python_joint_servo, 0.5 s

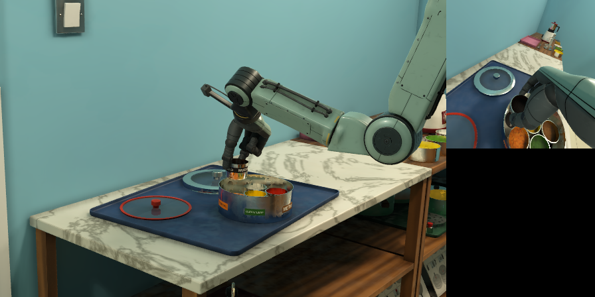R joints -17 12 96 -39 -92 95, 637 35 127, 33 6 -94, 20 -98 0, 32, tips 20 21 148, 20 90 150, 8 54 76, -14 52 67. Torso joints 762. Base. Camera -486 1218 566, 68 -69 -24, -71 -71 3
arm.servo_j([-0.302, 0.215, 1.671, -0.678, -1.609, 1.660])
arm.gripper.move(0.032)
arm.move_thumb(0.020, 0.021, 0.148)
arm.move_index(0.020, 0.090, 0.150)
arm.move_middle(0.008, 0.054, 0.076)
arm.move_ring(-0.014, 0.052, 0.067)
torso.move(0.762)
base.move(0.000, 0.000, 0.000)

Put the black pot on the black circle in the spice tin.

arm.servo_j([-0.305, 0.210, 1.587, -0.681, -1.547, 1.725])
arm.gripper.move(0.017)
arm.move_thumb(0.021, 0.036, 0.146)
arm.move_index(0.022, 0.075, 0.148)
